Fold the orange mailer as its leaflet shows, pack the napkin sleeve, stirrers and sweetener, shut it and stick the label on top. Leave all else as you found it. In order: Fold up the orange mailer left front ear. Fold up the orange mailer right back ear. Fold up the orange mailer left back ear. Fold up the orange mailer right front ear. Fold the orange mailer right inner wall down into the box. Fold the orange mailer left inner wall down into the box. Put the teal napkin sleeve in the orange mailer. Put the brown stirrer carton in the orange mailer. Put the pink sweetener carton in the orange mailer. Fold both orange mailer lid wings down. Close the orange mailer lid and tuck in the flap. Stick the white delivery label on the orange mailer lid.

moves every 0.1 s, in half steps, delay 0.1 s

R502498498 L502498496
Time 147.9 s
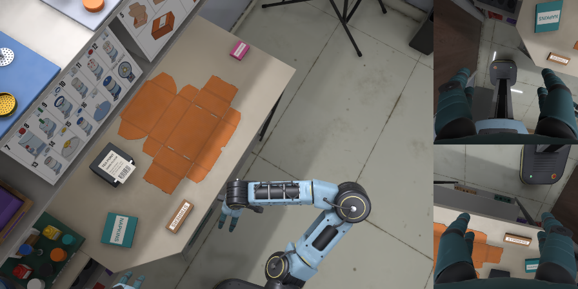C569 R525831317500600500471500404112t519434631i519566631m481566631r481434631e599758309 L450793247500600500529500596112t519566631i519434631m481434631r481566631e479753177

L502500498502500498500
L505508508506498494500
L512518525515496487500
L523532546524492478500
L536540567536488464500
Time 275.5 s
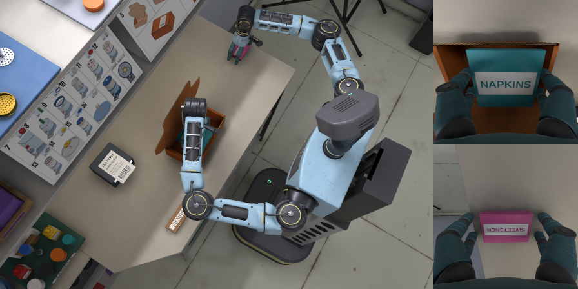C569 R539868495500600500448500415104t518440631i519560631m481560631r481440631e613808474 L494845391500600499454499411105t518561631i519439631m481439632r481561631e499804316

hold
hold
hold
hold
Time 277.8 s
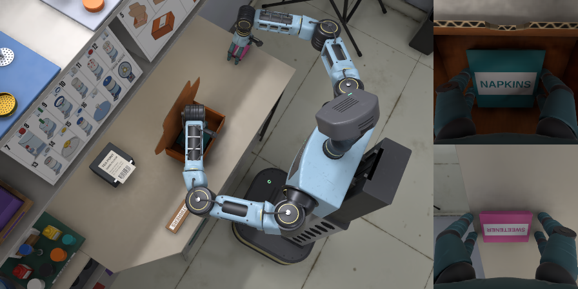C569 R539868495500600500448500415104t518440631i519560631m481560631r481440631e613808474 L492868395500600500455500411105t518561631i519439631m481439631r481561631e501813318

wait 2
Lt500497501i500505501m500504501r500495501
Lt500499500i500501500m500499500r500499500
Lt500502500i500498500m500498500r500502500
Lt500504500i500496500m500496500r500504500
Lt500507499i500494499m500494499r500507499
Lt500507498i500494499m500493498
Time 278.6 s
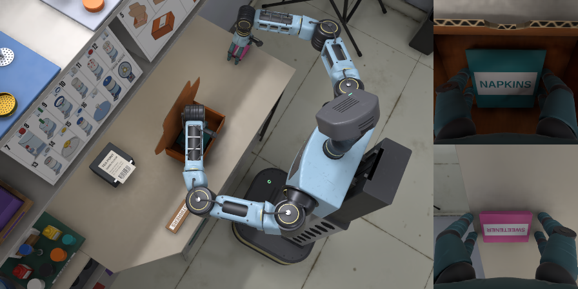C569 R539869495500600500448500415104t518440631i519560631m481560631r481440631e613808474 L492868395500600500455500411112t518564631i519435631m481435631r481564631e501813318

Lt500504498i500496499
Lt500501499i500499499m500497498
Lm500500499
Lm500501500
L502476496
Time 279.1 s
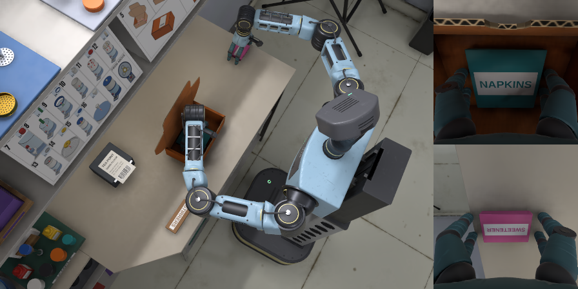C569 R539868495500600500448500415104t518440631i519560631m481560631r481440631e613808474 L492868395500600500455500411112t518569629i519431629m481430629r481569630e501813318

L502438496
L500402496
L500380494500502500500e490444505
L497384480500514500500
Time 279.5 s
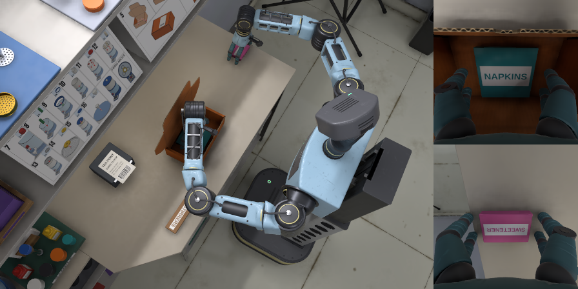C569 R539868495500600500448500415104t518440631i519560631m481560631r481440631e613808474 L492859395500600500455500411112t518569629i519431629m481431629r481569630e500811318

L495402458500532500500
L489432429500552500500
L484464403500566500500
L480488386498574500500
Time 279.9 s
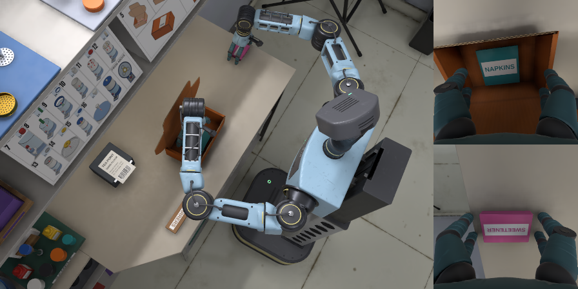C569 R539869495500600499448500415104t518440631i519560631m481560631r481440631e613808474 L491844388500600500440500420112t518569629i519431629m481431629r481569630e498803314

L480502376498578500500
L480506376498580500500
L482504381498582498500
L482506385498582498500
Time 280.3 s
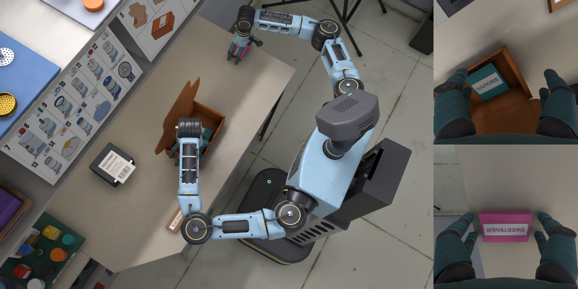C569 R539868495500600499448500415104t518440631i519560631m481560631r481440631e613808474 L489843370499600501413500451112t518569629i519431629m481431629r481569630e497803297

L481508389498582500500
L481514389498580500500
L483518391498580500500
L482522387498580500500
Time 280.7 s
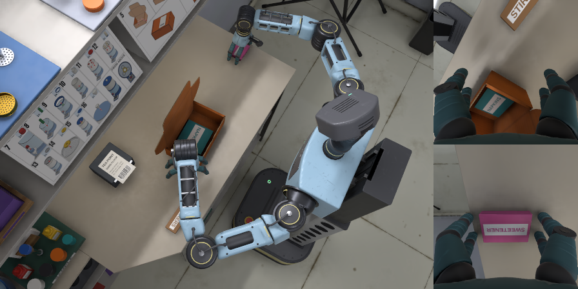C569 R539868495500600499448500415104t518440631i519560631m481560631r481440631e613808474 L486845353500600501400500493112t518569629i519431629m481431629r481569630e501803280

L482522383498580500500
L480520378498576500500
L480516376498568500500
L482520383500554500500
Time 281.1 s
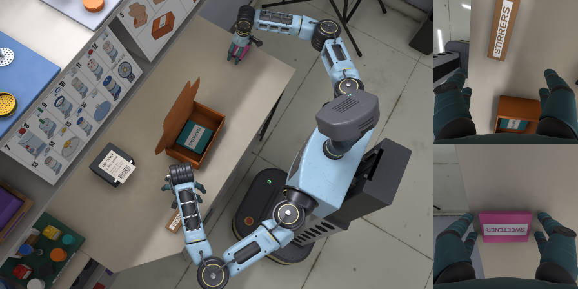C569 R539868495500600500448500415104t518440631i519560631m481560631r481440631e613808474 L483848334500600500406500535112t518569629i519431629m481431629r481569630e509802265

L485534393500534500500
L490536417
L493528449
hold
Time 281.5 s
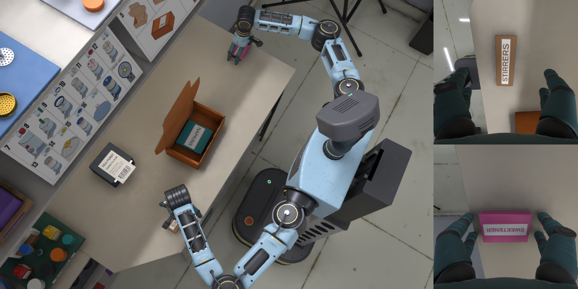C569 R539868495500600500448500415104t518440631i519560631m481560631r481440631e612808474 L481853318500600501415500552112t518569629i519431629m481431629r481569630e519799252

hold
hold
hold
hold
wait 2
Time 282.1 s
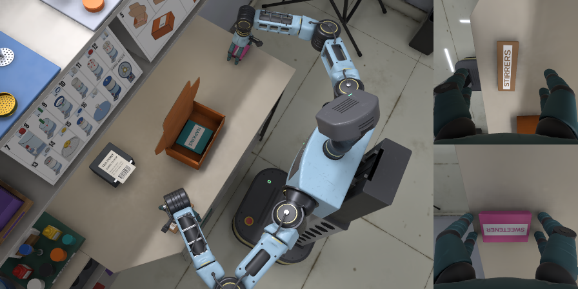C569 R539868495500600500448500415104t518440631i519560631m481560631r481440631e612808474 L481854317500600500415500552112t518569629i519431629m481431629r481569630e521798251

hold
L504498500
hold
hold
L502500500
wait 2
L498520500500502500500t500489502i500509502m500511502r500487502
L496540498
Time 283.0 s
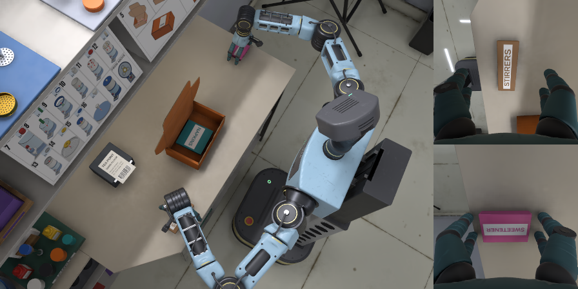C569 R539868495500600500448500415104t518440631i519560631m481560631r481440631e612808474 L481854317500600500415500552112t518569629i519431629m481431629r481569630e521798251

L496558498t500488501i500514501m500511501
L498566498t500488500i500514500m500513500r500489499
L500560500t500488500i500512500m500512500r500490499
L502548498t500489500i500512500m500512500r500489499
